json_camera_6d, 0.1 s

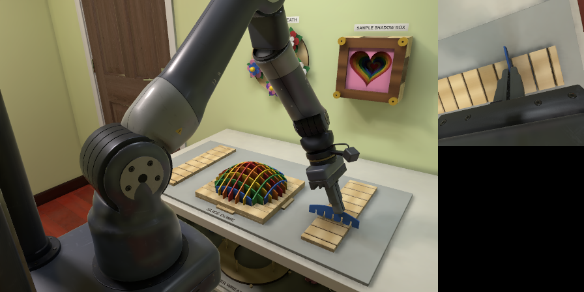R 291 150 781, 34 93 13, -64 32 -70, 2. Base. Camera 518, -5 -92 -38
{"arm": {"position": [0.291, 0.150, 0.781], "rotation": [0.692, -0.153, -0.705, -0.639, 0.324, -0.697], "gripper": 0.002}, "base": [0.000, 0.000, 0.000]}

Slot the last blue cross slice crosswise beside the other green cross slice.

{"arm": {"position": [0.277, 0.108, 0.776], "rotation": [0.732, -0.174, -0.659, -0.584, 0.337, -0.738], "gripper": 0.000}, "base": [0.000, 0.000, 0.000]}
